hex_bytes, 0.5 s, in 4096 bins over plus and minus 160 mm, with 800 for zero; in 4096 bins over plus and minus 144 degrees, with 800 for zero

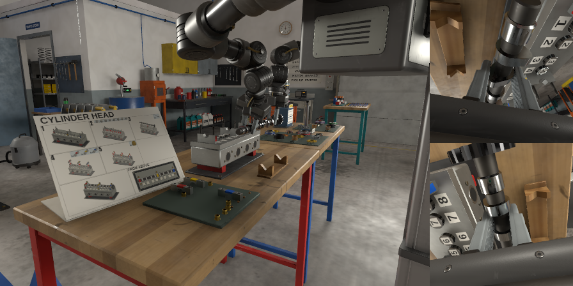R 254 171 1251, -9 99 4, 85 10 -52, 21. L 127 167 1041, -8 86 50, -80 -35 49, 30. Base. Camera 343, 0 21 98, 100 0 0

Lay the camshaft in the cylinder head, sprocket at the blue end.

7FD2ED5BD800800800FFC7A8D7A72F800800800FFF800800800
